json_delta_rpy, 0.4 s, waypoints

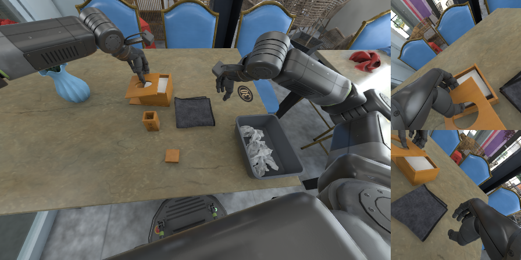R 467 -239 147, -1 0 -100, 100 0 -1, 30, tips 15 24 124, 21 69 125, 4 69 125, -13 69 122, -28 71 109. L 645 36 140, -6 -7 -100, -97 23 4, 40, tips 14 -16 125, 21 -71 125, 5 -71 126, -12 -70 122, -28 -67 109. Base. Camera 139 -22 499, 48 -17 -86, -27 -96 4

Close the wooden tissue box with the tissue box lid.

{"right": {"position": {"x": -0.1, "y": 0.0, "z": -0.8}, "rotation": {"roll": -0.1, "pitch": 0.0, "yaw": 0.0}, "thumb": {"thumb_x": 0.2, "thumb_y": -0.1, "thumb_z": 0.0}, "index": {"index_x": 0.0, "index_y": -0.4, "index_z": 0.0}, "middle": {"middle_x": 0.0, "middle_y": -0.4, "middle_z": 0.0}, "ring": {"ring_x": 0.0, "ring_y": 0.2, "ring_z": 0.0}, "little": {"little_x": 0.1, "little_y": 0.2, "little_z": 0.0}}, "left": {"position": {"x": 59.6, "y": -45.2, "z": -4.7}, "rotation": {"roll": -1.3, "pitch": 0.1, "yaw": -5.6}, "grip": 0.26, "thumb": {"thumb_x": -0.2, "thumb_y": -24.4, "thumb_z": -5.1}, "index": {"index_x": -0.5, "index_y": 12.6, "index_z": -3.0}, "middle": {"middle_x": -0.5, "middle_y": 9.4, "middle_z": -2.6}, "ring": {"ring_x": -0.4, "ring_y": 3.6, "ring_z": -0.5}, "little": {"little_x": 0.1, "little_y": 0.1, "little_z": 0.0}}, "base": {"forward": 0.0, "left": 0.1, "turn_left": 0.0}}
